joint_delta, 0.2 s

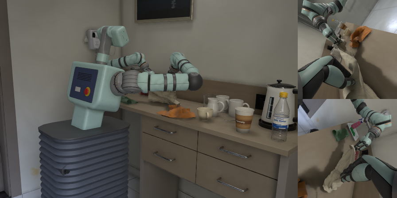R joints 85 65 -44 110 117 -81 0, 535 -111 992, 29 -4 -96, 13 99 0, 0, tips 10 35 105, 19 39 104, 4 44 107. L joints 89 60 -51 103 116 -76 -3, 554 80 978, 24 0 -97, -14 99 -3, 0, tips 12 -29 105, 15 -40 104, 2 -38 105. Torso joints 151. Base. Camera -782 -1291 1259, 68 71 -20, 73 -69 2

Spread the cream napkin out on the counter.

R478512497533502512518500t505522492i497488494m500491495 L482511497529504508516500t502481493i502510496m502505498 B500500500
